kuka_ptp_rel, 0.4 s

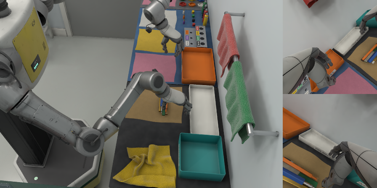R joints 44 18 -46 92 15 -83 62, 706 -31 72, 0 8 -100, 100 -4 0, 83, tips 11 2 134, 25 101 136, 6 100 136, -11 101 131. L joints 72 68 -80 91 -107 42 -147, 682 264 148, 0 -1 -100, -97 26 0, 36, tips 14 -24 134, 25 -76 135, 6 -75 135, -11 -76 131. Torso joints 702. Base. Camera 608 -766 1036, -5 64 -77, 100 7 0

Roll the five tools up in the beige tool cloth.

R: PTP_REL {A1 0.00, A2 0.15, A3 0.12, A4 -0.44, A5 0.12, A6 0.49, A7 -0.26}
R: GRIP(54.0)
R: SET_thumb({thumb_x 2.1, thumb_y 12.6, thumb_z 0.0})
R: SET_index({index_x 0.0, index_y -12.6, index_z 0.1})
R: SET_middle({middle_x 0.0, middle_y -14.0, middle_z 0.1})
R: SET_ring({ring_x 0.1, ring_y -14.3, ring_z 0.0})
L: PTP_REL {A1 -0.16, A2 -4.10, A3 0.10, A4 -1.32, A5 -4.56, A6 1.19, A7 7.21}
L: GRIP(29.7)
L: SET_thumb({thumb_x 0.1, thumb_y -4.8, thumb_z -0.9})
L: SET_index({index_x 0.0, index_y 3.3, index_z -0.5})
L: SET_middle({middle_x 0.0, middle_y 1.7, middle_z -0.5})
